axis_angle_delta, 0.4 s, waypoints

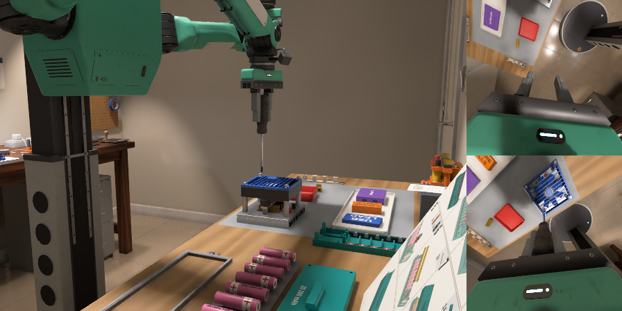R 485 120 249, -1 0 -100, -37 -93 1, 29. L 405 337 442, 0 -1 -100, -96 -28 0, 45. Base. Camera 877 -852 309, -43 89 -15, 90 44 -1

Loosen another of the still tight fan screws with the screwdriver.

right position: 0.1 0.0 0.1; rotation: -0.01 0.00 -1.00 54.5; gripper: 0.0
left position: 0.0 0.0 0.0
base: 0.0 0.0 0.0
